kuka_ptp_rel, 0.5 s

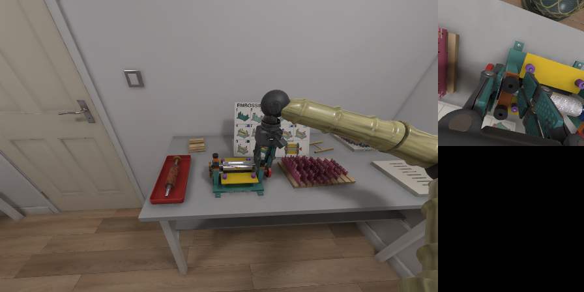R joints 103 55 97 122 106 101 -112, 593 -199 135, 0 0 -100, -2 100 0, 34. Torso joints 462. Base. Camera 139 -4 511, 83 -3 -55, -4 -100 0

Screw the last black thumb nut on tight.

PTP_REL {A1 -1.30, A2 -0.13, A3 1.67, A4 -0.03, A5 -0.31, A6 0.87, A7 -31.69}
GRIP(0.0)
